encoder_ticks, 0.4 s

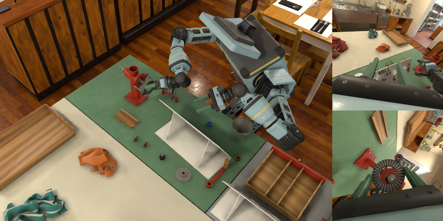R joints 127 7 -104 90 -137 102 -19, 634 -69 191, 75 -45 -49, 65 37 66, 87. L joints 128 76 -68 136 -118 68 56, 504 286 367, 90 -18 -40, -18 -98 2, 50. Torso joints 394. Base. Camera 961 1172 1501, -21 -61 -76, -95 32 0
3496,2133,867,3068,492,3207,1826,87,3503,2913,1272,3593,711,2818,2688,50,394,0,0,2048

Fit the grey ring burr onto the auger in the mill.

3520,2150,834,3093,494,3185,1876,77,3504,2913,1272,3594,710,2818,2689,50,394,0,0,2048
